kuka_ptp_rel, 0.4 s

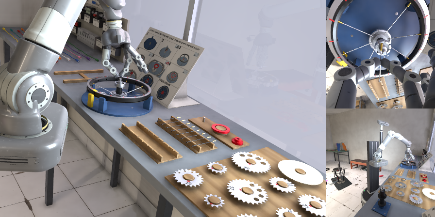R joints -45 27 29 93 -52 84 48, 332 479 136, 19 -15 -97, 97 20 16, 0, tips 0 -12 175, 30 105 171, 0 9 178, -30 105 171. Torso joints 680. Base. Camera 232 -864 552, 21 90 -38, 98 -16 15

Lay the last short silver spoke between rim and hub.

PTP_REL {A1 -11.99, A2 11.32, A3 -3.05, A4 -13.24, A5 -12.56, A6 10.77, A7 -11.79}
